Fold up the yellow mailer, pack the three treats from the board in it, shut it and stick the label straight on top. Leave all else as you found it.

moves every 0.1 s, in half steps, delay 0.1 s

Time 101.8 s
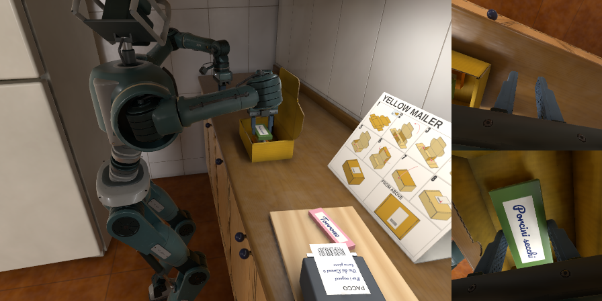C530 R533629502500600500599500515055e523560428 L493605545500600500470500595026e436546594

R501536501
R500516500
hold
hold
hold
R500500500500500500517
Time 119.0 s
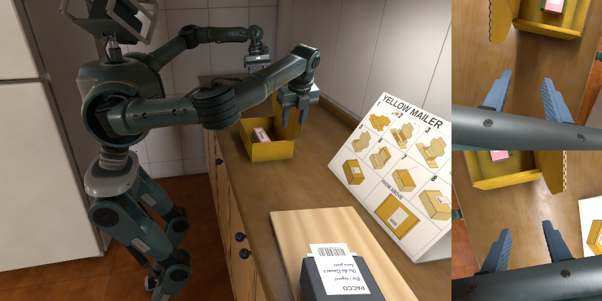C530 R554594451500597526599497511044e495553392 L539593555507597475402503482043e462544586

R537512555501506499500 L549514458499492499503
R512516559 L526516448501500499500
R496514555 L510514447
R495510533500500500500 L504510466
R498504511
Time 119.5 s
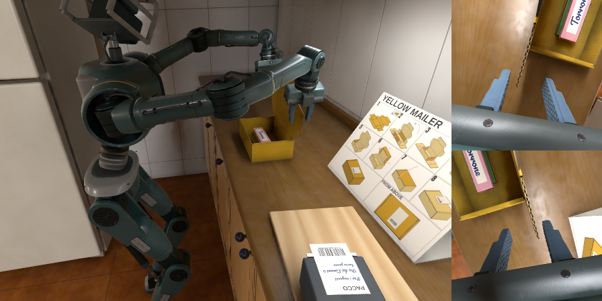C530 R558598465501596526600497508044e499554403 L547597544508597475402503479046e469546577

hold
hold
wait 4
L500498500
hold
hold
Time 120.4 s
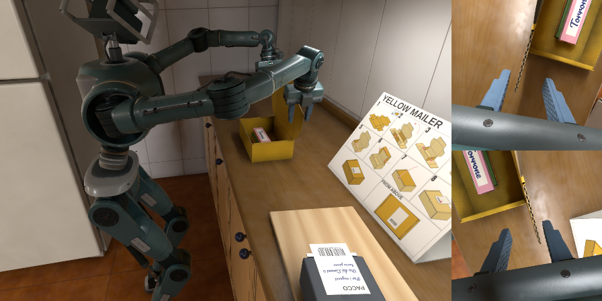C530 R558598465501596526600497508044e499554403 L547597544508597475402503479046e469546577

hold
R500500500500500500460 L500500500500500500460
R500500500500500500460 L500500500500500500460
R500500500500500500461 L500500500500500500460
L500500500500500500464
hold
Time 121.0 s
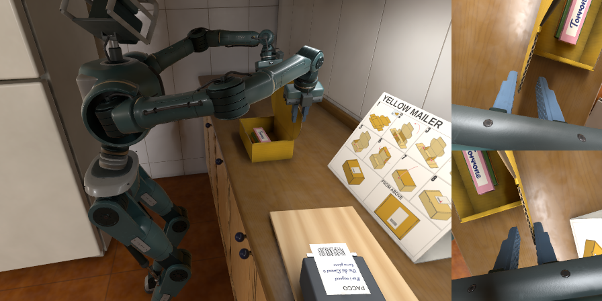C530 R558598465501596526600497508012e499554403 L547597544508597475402503479018e469546577

hold
hold
hold
hold
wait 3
R494500500500512500500 L494500497499488501500
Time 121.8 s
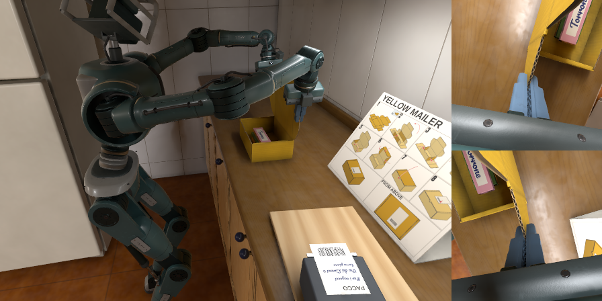C530 R558598465501596526600497508002e500554403 L547597544508597475402503479002e469546577

R489500501500524500500 L489500498499474501500
R482500502503536500500 L484500494497462500500
R478502504503546500500e484480470 L480500490497454500500
R475502507501554501500e483478474 L477500487497446500500e473470516
R474502511503558503500 L477500484497440503500
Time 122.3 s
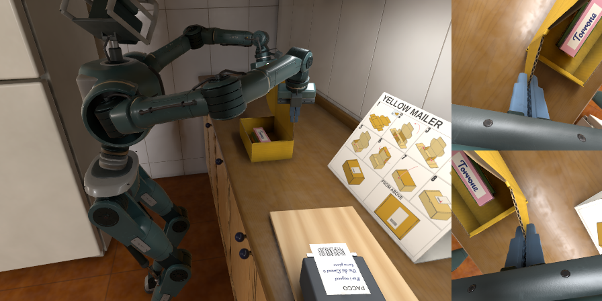C530 R553598465511596525596497471002e496550396 L542597542518596479417503445002e462541583

R474502514503560503500 L479500478497438503500
R474502517501564501500 L480500477497436500500
R476502521503564503500 L483500474497436500500
R479502524503564503500 L486500471496436502500
R483502525503564503500 L490500469496438502500e506476473
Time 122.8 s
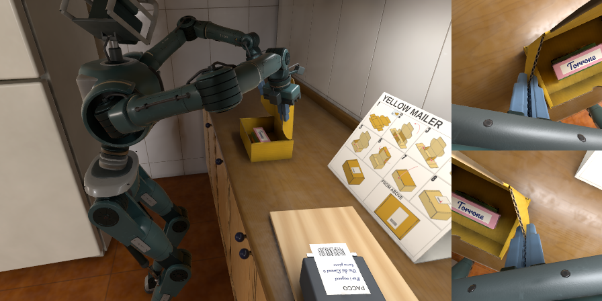C530 R547598469522596518567498426002e494546395 L537597537527596490457502410002e459534582

R484502526503562503500 L493500469497438503500e510480468
R489502528503560503500 L496500469497440503500e514484464
R490502526503556503500 L498500472497444500500e517492469
R493504523503546500500 L499500475499454499500e516494474
R493506520503536497500 L499502480498464496500e509490475
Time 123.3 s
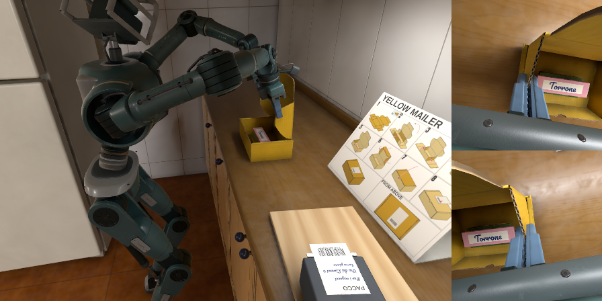C530 R544598476530595504514500401002e495539406 L536597529529596505516500401002e462528572

R489508512505522491500 L492506485498478490500e497488489
R485512505505510486500 L487510491501490484500e490494508
R483516501505504480500 L484512494502496480500e488502522
R482520500504500477500 L483516495503500476500e487508526
R479522497504498474500 L480520498504504474500e489514528
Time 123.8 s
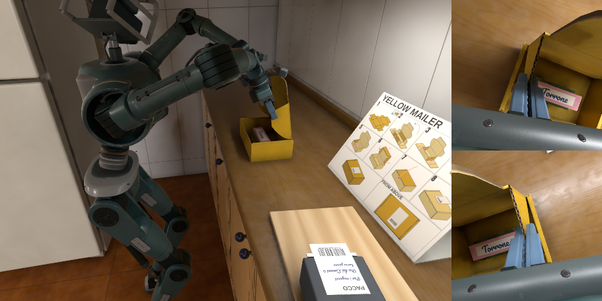C530 R540600477547588503503502400002e493536404 L533600527545589510527498404002e460527574

R479526497504496471500 L479522500504506471500e492520530
R480530495503494470500 L479526500507504468500e500524527
R480532495503494467500 L480528498507504468500e507524517
R481534494503494470500 L482528500508506470500e511532515
R484532494501494472500 L485528502508508473500e515542516
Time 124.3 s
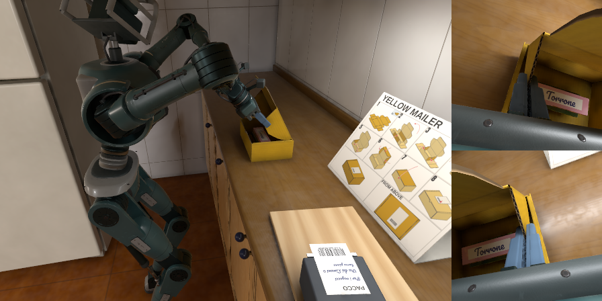C530 R535606476570571508508503400002e493536403 L527606527568572513522496403002e459531580

R488530495500494476500 L489526501509506475500e518538510
R491526498500496482500 L492522500507504480500e517528502
R496518499501498490500 L497512500504502490500e510514498
R499508499500498500500
R500506500
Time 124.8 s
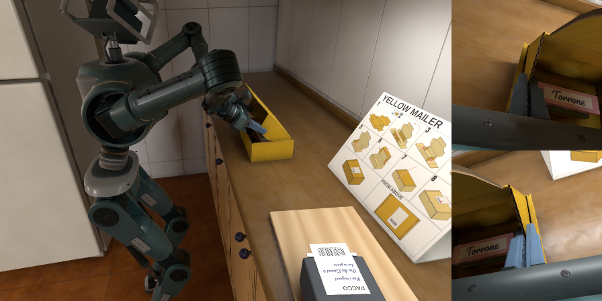C530 R532611475582556511512502401002e495540405 L525611527581557513517497402002e463540582

hold
L501502499501500501523
hold
hold
hold
hold
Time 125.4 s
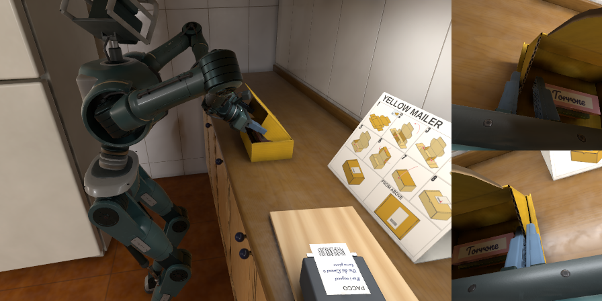C530 R532611475582556511512502401002e495540406 L525611527581557513517498402025e463540582

hold
L494496500
L470480497
L449464500497500503500
L452466527488500508500
L469476555475502515500e400528599
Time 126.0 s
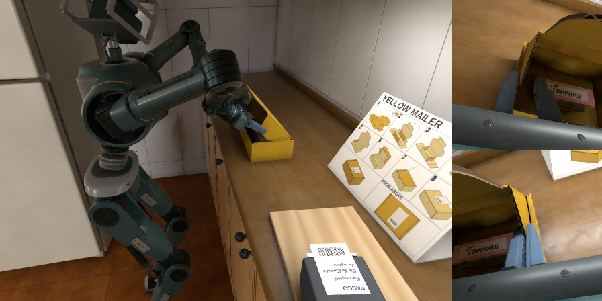C530 R532611475582556511512502401002e495540406 L519607526580558512517497402025e460538584

L482488568457502526500e374554613
L493490561442504534503e372574597
L499488543435504536500e399568565
L502486528434504537504e433562539
L503482511433504539500
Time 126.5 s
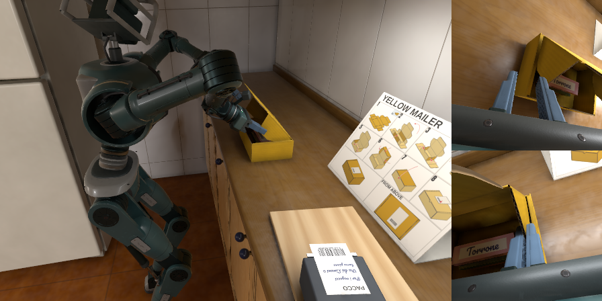C530 R532611475582556511512502401002e495540405 L514602541561576477522456413029e427554609

L504480498433504539500
L505476488433504539500
L505476483431506540503
L507474480433506539500
L507472480433506539500
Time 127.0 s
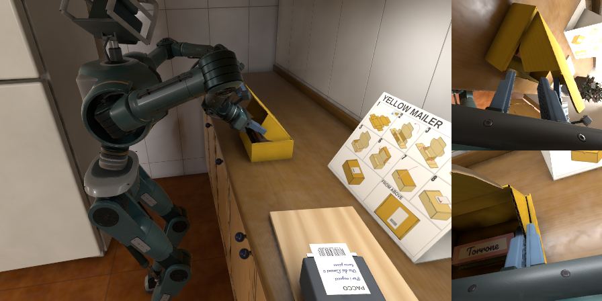C530 R532611475582556511512502401002e495540405 L515596541536565433540425448032e427560610

L509470478433504539500
L510468477433504539500
L513468474431504540500
L515470468437504537494
L512478457456502525500
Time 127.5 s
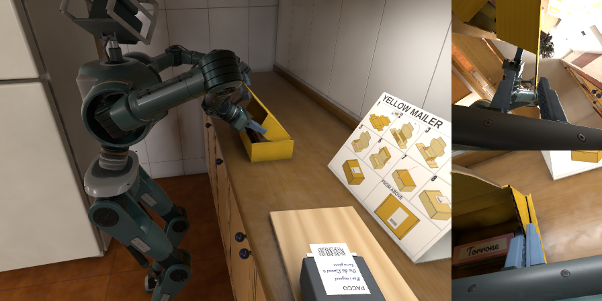C530 R532611475582556511512502401002e495540405 L518588535517520404567426496032e437569608

L510488447477502514492
L510494441e528500487
L507500444497500500480
L504500466
hold
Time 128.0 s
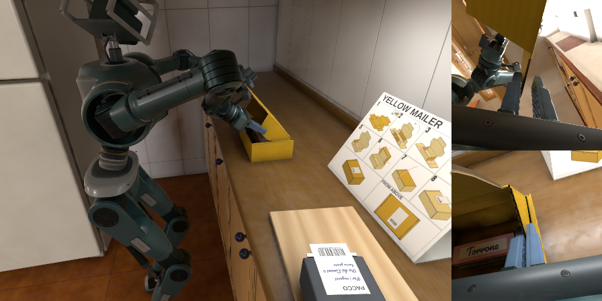C530 R532611475582556511512502401002e495540405 L521585520514500401576436511007e445572604

hold
L503498500
hold
hold
L500502500499498489500
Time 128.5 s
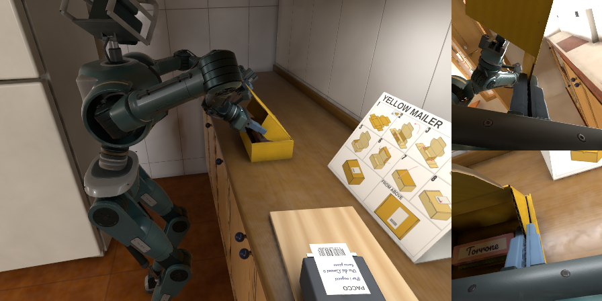C530 R532611475582556511512502401002e495540405 L521585520514501401576436510002e445572604

L497504500501498474500
L496508499504498463500
R500506500500498503523 L494510497505498456500
L496512499505498453500
R497498500e497492503 L494514497504498450500
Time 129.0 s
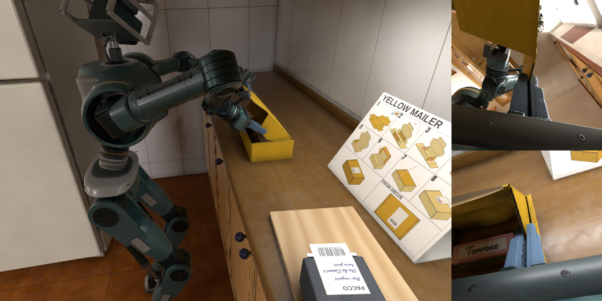C530 R532611475582557511512502401007e495540405 L520587520514501401559419508002e444575604

R471478496 L493512499506498452500
R450462487496496502503 L494510500505500459500
R461464462483480507500 L497508500505500467500
R484472443470462513505e438462404 L499508499504500474500
R501476439461450516500e424464399 L500508500503500479500
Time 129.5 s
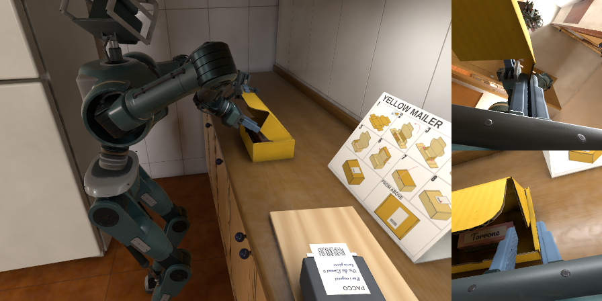C530 R524605469578561515523494403032e487532393 L519590519514500401522402503002e443579605

R509470451460446518506e422466419 L500506500503500479500
R511458472461446516500e432462453 L500508500503500473500
R511446491460446515507e451462483 L500510500504500469500
R510442501460448515500e480484493 L500512500505500461500
R509444505461448516505e500498500 L501514501507500453500
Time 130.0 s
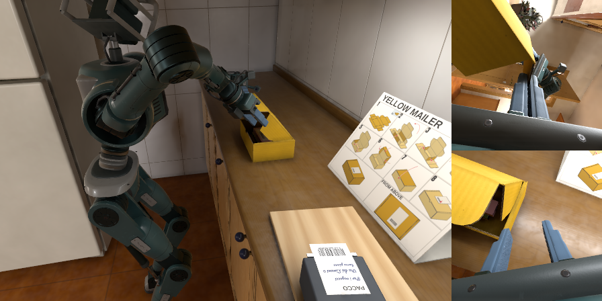C530 R527594460557579523568470433046e472524381 L518592519514500401497400500002e443582604

R505454521461448516500 L504516501507500447500
R501466550460446515500 L504518501507500442500
R499484579463450515500 L507518501507498442500
R497502596468458514504 L509516502508498446500e504512496
R494512605474464511500 L507510501505500461500e503504497
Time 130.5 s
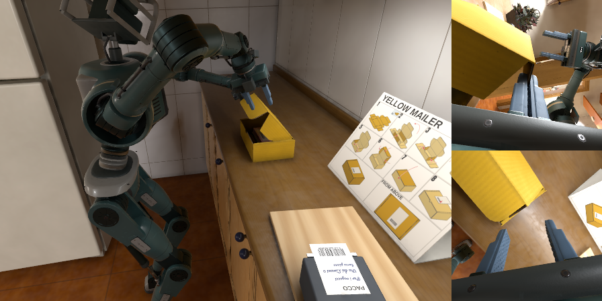C530 R528584470537591516592466479051e479521393 L519596519514500401454411494002e443586603

R493512604475466510500 L503504500502500483500
R496520588479472508500
R500536562488480505500
R505546539493490502500 L500500500
R507550522
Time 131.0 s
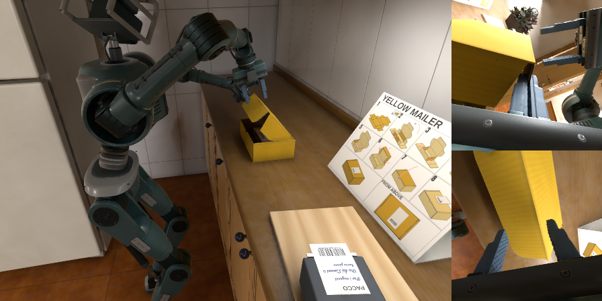C530 R526591496525597504596474514055e489525424 L520598519514500401440421491002e443587603

R506538511e505510515
hold
hold
hold
hold
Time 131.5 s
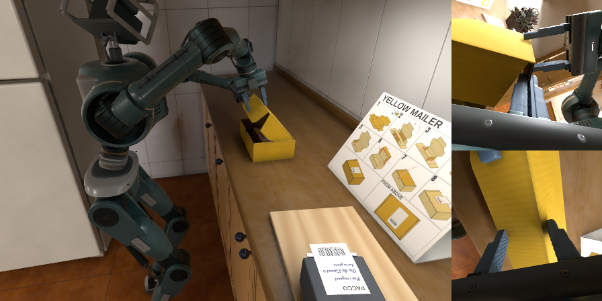C530 R527597498526597504595474514055e490526426 L520598519515500401440420491002e443587603

hold
hold
L500496500
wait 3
L500498500500500500524
L500498506
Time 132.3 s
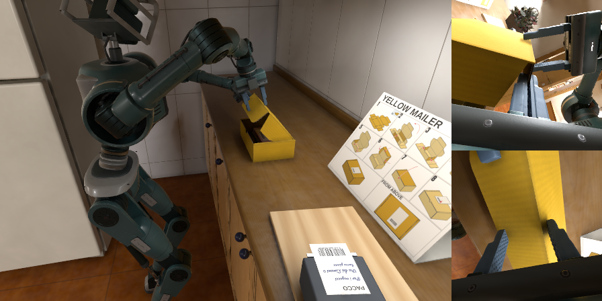C530 R527597498526596504595474514055e489526426 L520597519514500401440420491003e443587603

L495502536
L494502567501500501512
L503504583510496507500
L518508581521492513506
L547514558537488522500
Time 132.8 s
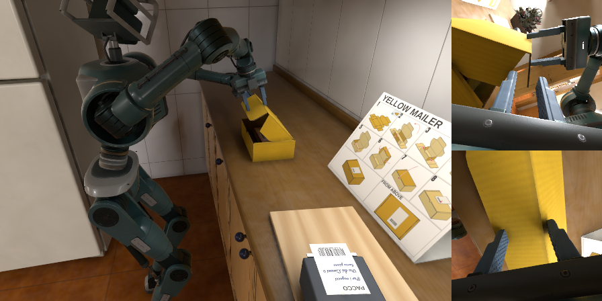C530 R527597498526597504596474514055e490526426 L520597534516506401443419486032e439585605

L571520537550482531505
L582522523557478535500
Re500500500 L580524513560478535500e570430461
L576530496560478535500e579426445
L573536479560478535500
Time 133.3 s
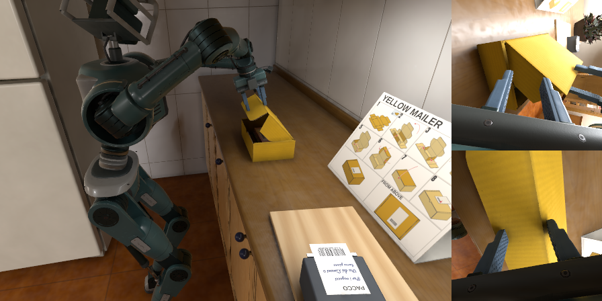C530 R527597498525597504596474514055e490526426 L541604542522561424478427435039e455567598

L567544464560478538500
L563544451559478537500
L553542438551480530500
L543540423541486523500
L528536412526492516500
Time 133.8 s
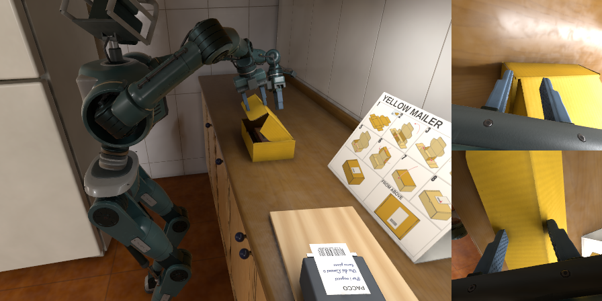C530 R527597498525597504596474514055e489526426 L556614531509592463508462408039e476558572

L515532406515496508500
L508530408507496504500
L502530413506498503500
L493534442
L483536471
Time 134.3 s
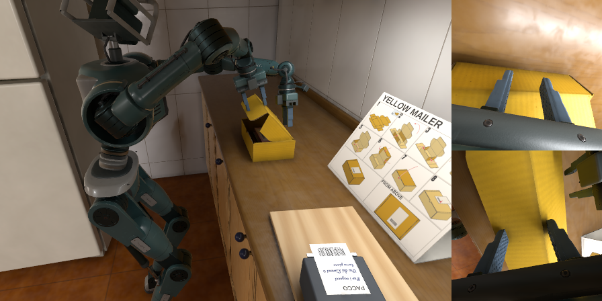C530 R527597498525597504596474514055e490526426 L559623506504597475514474404039e486563544

L487524491
hold
L494508497500500503500
R501502501
hold
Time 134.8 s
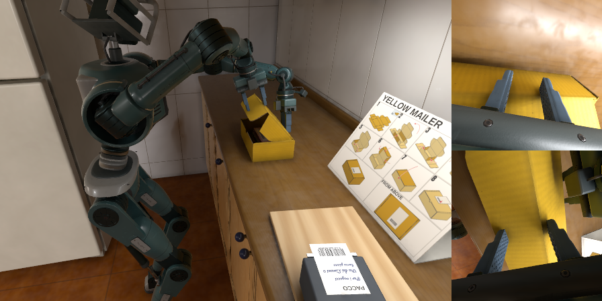C530 R527597498525597504596474514055e490526426 L557626505504597475514475404039e485563546

R501504501
R500512500
R497522500
R499528501
R501530501
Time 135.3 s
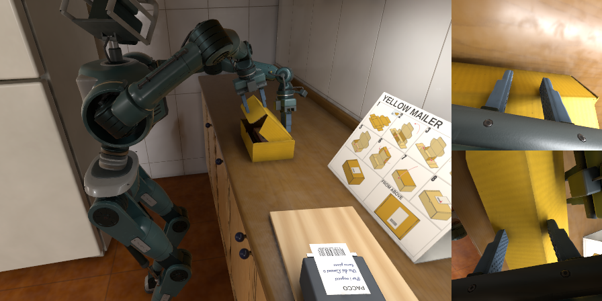C530 R526600498526597504596474514055e490527427 L557626505504597475514475404039e485563546

R504534501 L497506497
R507536501501500499497
R506534500502500489500
R501534499503500479500
R497532497503500473500
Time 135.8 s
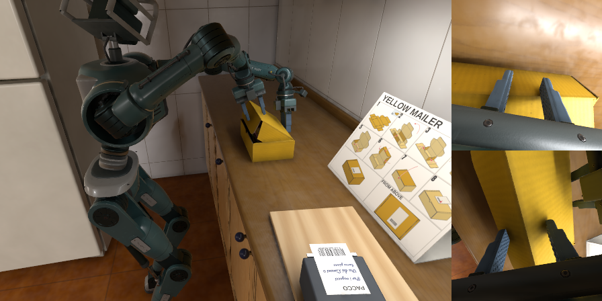C530 R526608498533594505593466514053e491528428 L557626505504597475514475404039e485563546

R496530499503500473500
R496526499503500476500
R494522497503500479500
R494522497502500480500
R493522496501500487511e489488525
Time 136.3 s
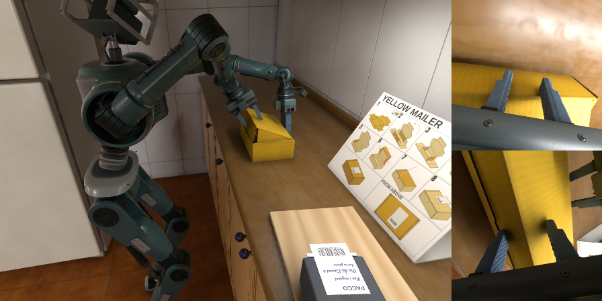C530 R524614498553584508583446512053e487524433 L557626505504597475514475404039e485563546

R487512496498500511500
R480504495495500536518
R481498497494500551500
R483494498494500551500
R487504499496498534500
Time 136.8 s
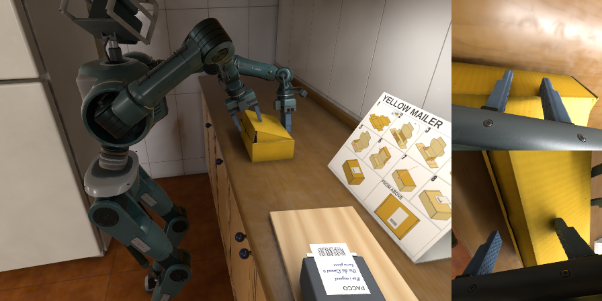C530 R521615497530595504594469514075e490527430 L557626505504597475514475404039e485563546

R490516499 L499504499
R492520500
R492522500
R494524500
R494526500
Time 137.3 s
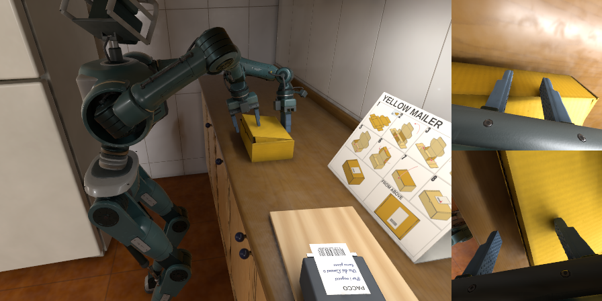C530 R519619497521598503597479515075e493532429 L557626505504597475514475404039e485563546

R497526500
R499524501
R500514500
R500506500
hold
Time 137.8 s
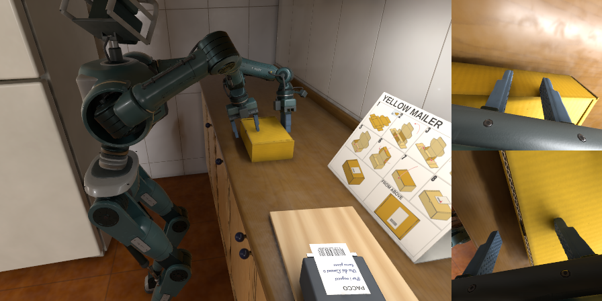C530 R518623497521598503597478515075e494534430 L557626505504597475514475404039e485563546

hold
R501490496519514509496
R501476490539528519493
R503468484548534524500e503514398
R502470486548534527496e499522400 L500500500
R502470489552538528500 L503476500
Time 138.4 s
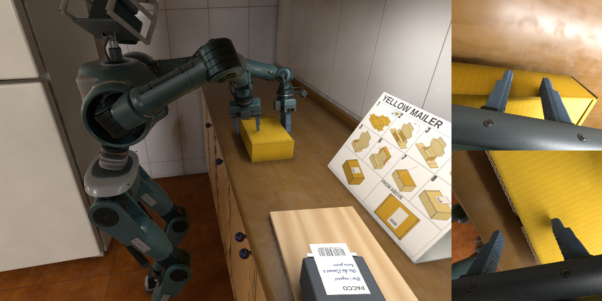C530 R518618494509595531599495487064e495537410 L557626505504597475514475404039e485563546

R504470487555540531497 L506450500
R502468486557542532500 L498436496503500500500
R502468486557544535496 L488436492507500501500
R502468486557544535500 L477442487513500501500
R505470483556544534496 L467450483517500502500
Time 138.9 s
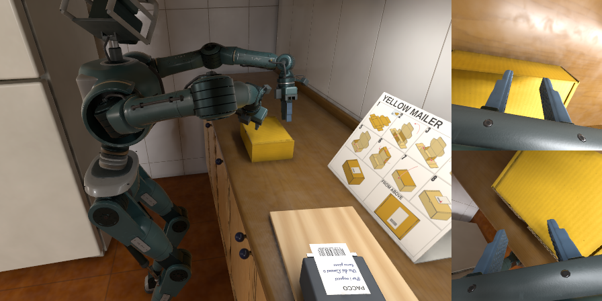C530 R519610491504568573581541457057e490551383 L555611503503598480514480403039e484554544

R510472480554546533500 L459454482519500503500
R514474478551546533496 L458454481520500505500
R519476476548546530500 L458454481521500503500
R523480475543546527497 L461458481519500503500e485458475
R526486475540544525500 L475474489511500502500
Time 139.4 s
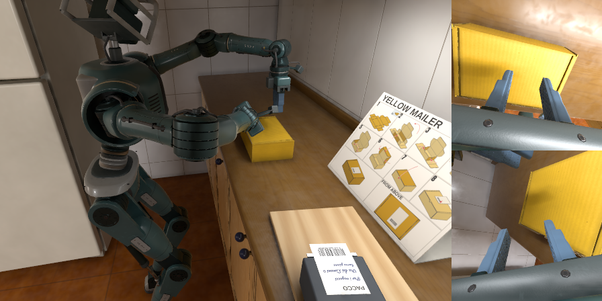C530 R523603485526534590542580458046e482561369 L544598498500600498515498401039e481541540

R530490473537544522497 L493492496
R534498471531542520500
R535498473526542518497
R535502473523542516500
R535502473519540512500
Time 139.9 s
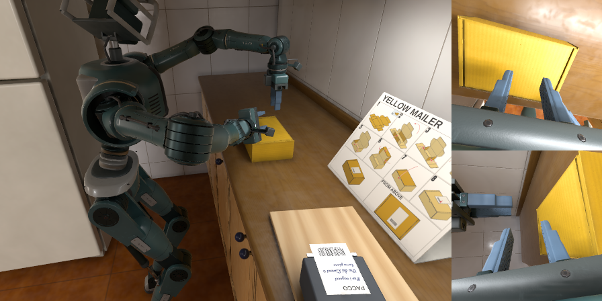C530 R532602477557517581511596473040e481561367 L543597497500600500515500401039e480541539

R537504471518538510500
R535504473517536508495
R535504473516538503500
R535502473513538504500
R534502474513536504500
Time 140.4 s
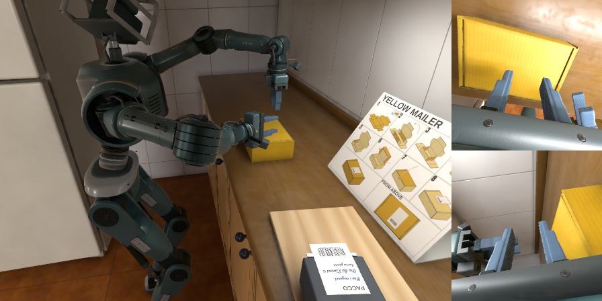C530 R541603471579511560497599485035e483564370 L543597497500600500515500401039e480541539

R535502473513536501495
R535502473513536501500
R532502467511538499500
R516500431507540501500e501502501
R496496394504542504500e476496470
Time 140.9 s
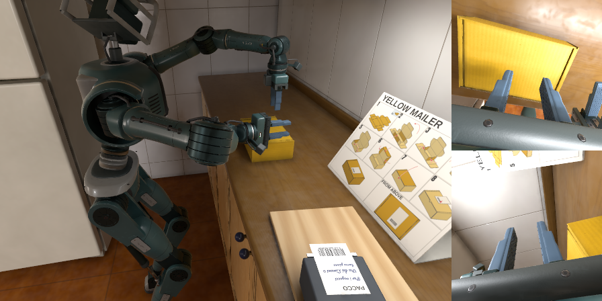C530 R550603459596508527492600498030e489568376 L544597498500600500515500401039e480540539

R488492376503544505500e462500455
R485494373502544507500e458498454
R485494376503544505500e460498461
R482494376503544505500e457500461
R481494375502544507500e454498461
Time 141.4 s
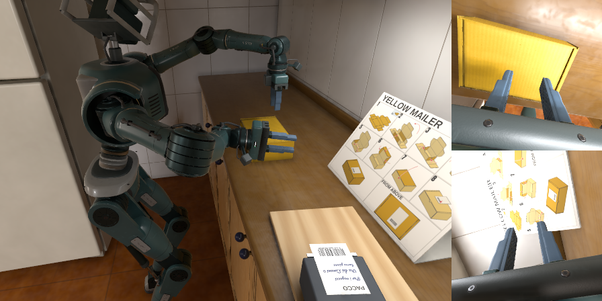C530 R547601425598513486488599505030e478568364 L543597498500600500515500401039e480541539

R478492375502544507500
R475494378503544505500
R474494377503544505500
R471494377503544505500
R469494378502544504500
